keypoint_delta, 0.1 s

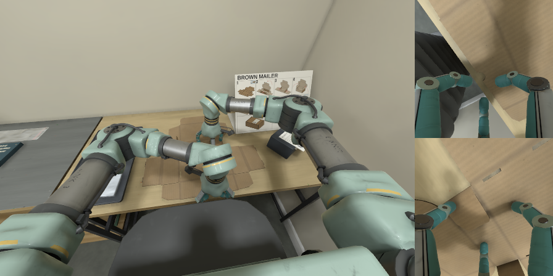R 17 516 455, 0 100 0, -79 0 -62, 111, tips 0 -64 147, 55 32 147, -55 32 147. L 20 510 217, -2 100 9, -15 -9 99, 44, tips 0 30 132, 26 -15 133, -26 -15 132. Base. Camera 533, 0 72 70, 100 0 0

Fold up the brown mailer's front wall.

R501514499495500497504500501t500504501i501500501m500500500 L493519497497500504501501496t500499500i500501501m500500500 B500500500
